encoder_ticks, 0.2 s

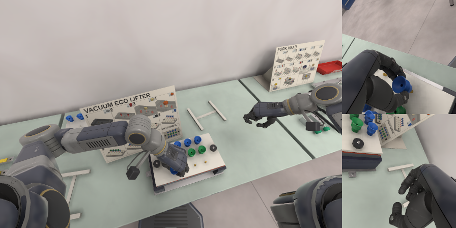R joints 85 75 -82 89 108 -79 -65, 421 -363 193, 1 0 -100, 42 91 1, 7, tips 17 30 107, 18 63 108, 7 43 74, -10 40 66, -21 39 59. L joints 36 62 -96 122 79 -66 -27, 244 -13 152, 0 0 -100, 34 94 0, 20, tips 15 -29 124, 24 -65 125, 6 -64 125, -11 -43 56, -22 -42 51. Torso joints 669. Base. Head 0 52. Camera 108 -2 673, 61 0 -79, 0 -100 0
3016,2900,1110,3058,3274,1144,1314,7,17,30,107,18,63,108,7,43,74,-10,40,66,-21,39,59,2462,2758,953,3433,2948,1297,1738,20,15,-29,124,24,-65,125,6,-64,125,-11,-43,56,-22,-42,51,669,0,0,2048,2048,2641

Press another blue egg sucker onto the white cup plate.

3016,2900,1110,3058,3274,1144,1314,7,17,30,107,18,63,108,7,43,73,-10,40,66,-21,39,59,2463,2757,953,3431,2948,1297,1737,6,17,-47,119,22,-55,122,6,-56,122,-11,-44,55,-21,-41,52,669,0,0,2048,2047,2639
